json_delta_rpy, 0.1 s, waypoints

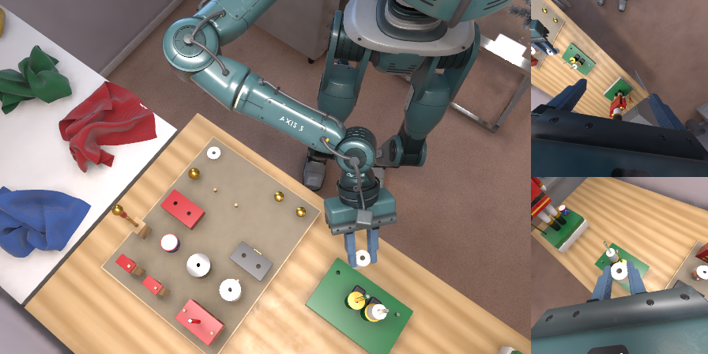R 546 -110 1003, 67 21 -71, 30 -95 0, 26. L 513 206 1315, 0 0 -100, 0 100 0, 110. Base. Camera 685 -266 1767, -34 -4 -94, -10 99 0

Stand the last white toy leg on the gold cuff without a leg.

{"right": {"position": {"x": 12.1, "y": 7.9, "z": 6.7}, "rotation": {"roll": -0.1, "pitch": 0.1, "yaw": 0.2}, "grip": 0.16}, "left": {"position": {"x": -0.7, "y": -0.9, "z": 0.8}}, "base": {"forward": 0.0, "left": 0.1, "turn_left": 0.0}}
